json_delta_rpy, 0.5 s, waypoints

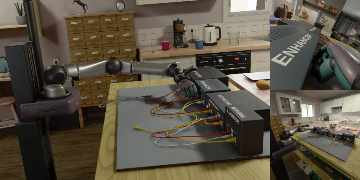R 774 -52 42, 34 -40 -85, -1 -91 42, 0, tips 17 36 106, 18 56 108, 7 45 63, -10 43 56, -22 42 51. Base. Camera 418 -1499 547, 3 96 -28, 100 -5 -8

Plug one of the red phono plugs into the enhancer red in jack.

{"arm": {"position": {"x": 0.3, "y": 1.2, "z": 0.0}, "rotation": {"roll": 0.0, "pitch": 0.1, "yaw": 0.1}, "grip": 0.06, "thumb": {"thumb_x": 0.4, "thumb_y": -5.8, "thumb_z": 1.5}, "index": {"index_x": 0.0, "index_y": 4.3, "index_z": -0.5}, "middle": {"middle_x": 0.0, "middle_y": -0.2, "middle_z": 0.5}, "ring": {"ring_x": -0.2, "ring_y": 0.3, "ring_z": -0.3}, "little": {"little_x": 0.7, "little_y": -0.8, "little_z": 0.4}}, "base": {"forward": -0.1, "left": 0.0, "turn_left": 0.0}}
